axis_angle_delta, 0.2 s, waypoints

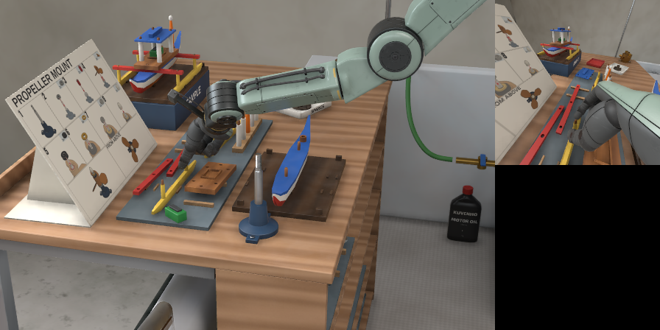R 794 68 54, 49 8 -87, 16 -99 0, 12, tips 19 34 148, 21 78 150, 8 52 87, -13 48 79. Base. Camera -31 1499 804, 39 -82 -42, -91 -42 -1

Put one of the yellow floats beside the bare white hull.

position: 0.0 0.0 0.0; gripper: 1.2; thumb: 0.0 0.0 0.0; index: 0.0 0.0 0.0; middle: 0.0 0.0 0.3; ring: 0.0 0.0 0.0
base: 0.0 0.0 0.0
